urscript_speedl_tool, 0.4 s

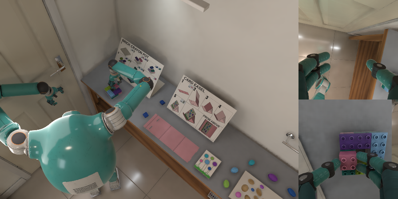R -228 1447 1007, -3 100 -2, -77 -4 -64, 27, tips 0 -22 145, 12 22 147, -12 22 146. L -596 1339 825, 2 95 32, 55 -28 79, 66, tips 0 43 146, 12 -41 146, -12 -41 146. Base. Camera 2281, 2 85 52, 100 -2 0

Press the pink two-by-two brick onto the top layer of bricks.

speedl(in_tool([0.002, 0.000, 0.014, -0.02, 0.00, 0.00]), a=5) # right
rq_move(234) # right
set_thumb([0.000, 0.024, -0.012]) # right
set_index([0.000, -0.020, -0.008]) # right
set_middle([0.000, -0.021, -0.008]) # right
speedl(in_tool([0.000, 0.000, 0.000, 0.00, 0.00, 0.00]), a=5) # left
rq_move(121) # left
set_thumb([0.000, 0.000, 0.000]) # left
set_index([0.000, 0.000, 0.000]) # left
set_middle([0.000, 0.000, 0.000]) # left
set_base([0.000, 0.000, 0.000])
